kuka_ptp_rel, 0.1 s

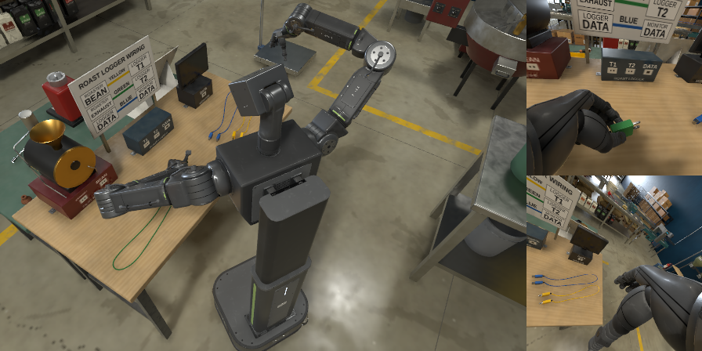R joints -10 128 32 106 -70 64 -144, 487 -294 1361, 0 0 -100, 100 0 0, 81, tips 13 -10 103, 18 89 104, 3 89 105, -11 90 102, -24 88 86. L joints 53 57 -96 120 -2 -59 156, 479 157 936, 38 -59 -71, -74 -65 14, 8, tips 13 -28 104, 19 -49 105, 5 -48 105, -8 -34 48, -18 -35 43. Torso joints 841. Base. Camera -504 370 2096, 52 -34 -79, -49 -87 5

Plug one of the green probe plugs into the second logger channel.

L: PTP_REL {A1 -2.56, A2 -0.28, A3 3.87, A4 -1.22, A5 1.31, A6 1.35, A7 1.39}
L: GRIP(0.0)
L: SET_ring({ring_x 0.1, ring_y -0.9, ring_z -0.9})
